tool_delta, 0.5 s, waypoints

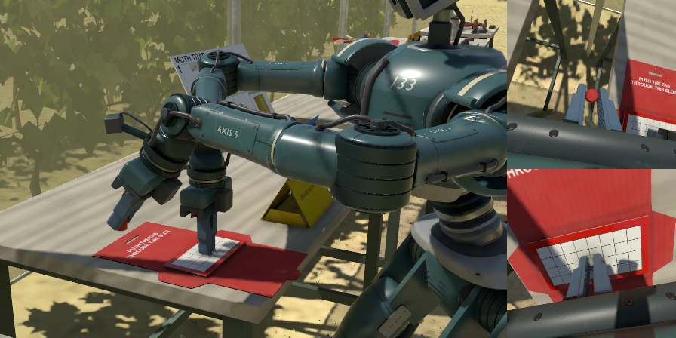R -75 481 1050, 0 100 1, 42 -1 91, 8. L -197 367 897, -53 82 22, 38 0 92, 17. Base. Camera 503, 1 30 95, 100 -2 0

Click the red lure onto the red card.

R500500504500500500492 L500500500500500500483 B500500500
